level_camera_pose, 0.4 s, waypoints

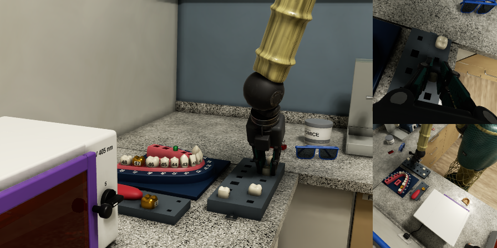R 212 323 979, 19 86 47, 93 0 -37, 20. Base. Camera 380, 1 23 97, 100 -2 0
R553581495519586547593500463020 B500500500

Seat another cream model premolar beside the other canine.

R552568496518586548594500466000
